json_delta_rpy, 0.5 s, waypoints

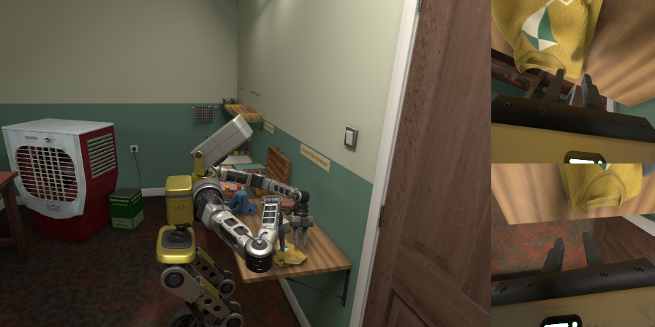R 320 -248 864, 14 -9 -99, 97 23 11, 32. L 457 -148 820, -10 -40 -91, 97 15 -17, 31. Base. Camera -30 -1246 1570, 19 93 -31, 98 -19 3

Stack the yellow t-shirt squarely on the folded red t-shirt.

{"right": {"position": {"x": 0.1, "y": 55.3, "z": -33.4}, "rotation": {"roll": -10.3, "pitch": -6.7, "yaw": 1.6}}, "left": {"position": {"x": 0.9, "y": -8.6, "z": -13.8}}, "base": {"forward": -0.1, "left": 0.0, "turn_left": 0.0}}
